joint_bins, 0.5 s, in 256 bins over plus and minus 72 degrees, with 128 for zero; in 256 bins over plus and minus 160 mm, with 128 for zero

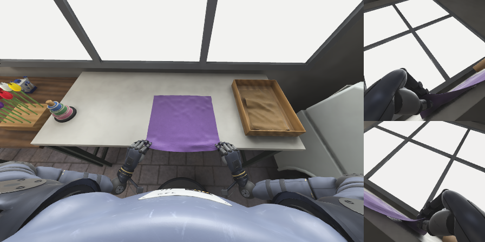R joints 27 55 -110 102 -103 -81 141, 352 -171 35, 81 41 -42, 37 19 91, 0, tips 15 39 126, 22 52 126, 4 51 126, -12 48 122, -27 50 110. L joints 21 58 -105 103 -104 -82 141, 340 190 36, 83 -37 -42, -38 17 -91, 0, tips 16 -37 126, 22 -52 126, 4 -51 127, -12 -48 121, -28 -49 109. Torso joints 722. Base. Head 3 58. Camera 119 4 639, 53 3 -85, 6 -100 0

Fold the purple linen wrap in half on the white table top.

131 135 129 140 132 136 123 0 129 141 122 127 121 125 129 124 126 128 127 127 128 128 128 131 135 129 140 132 136 123 0 130 116 122 127 134 126 128 133 126 128 129 127 128 128 128 128 128 128 128 128 128
